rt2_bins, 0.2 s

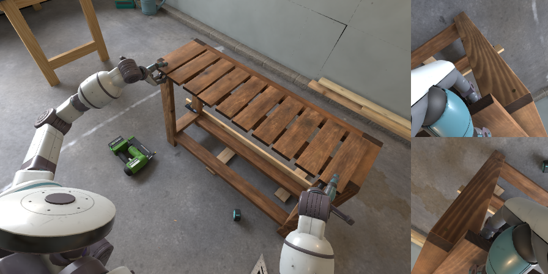R 990 -474 791, 100 -1 -1, -1 0 -100, 21, tips 21 37 153, 30 80 154, 6 77 154. L 985 469 794, 100 3 0, 0 0 100, 20, tips 22 -37 153, 29 -77 155, 6 -78 154. Base. Camera 337 -342 1585, 47 36 -80, 67 -74 6

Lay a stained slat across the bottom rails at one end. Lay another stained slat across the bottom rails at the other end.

0 128 128 129 128 127 128 221 128 130 128 128 127 128 128 128 128 128 128 128 128 127 128 217 128 126 128 129 125 128 128 128 128 128 128 128
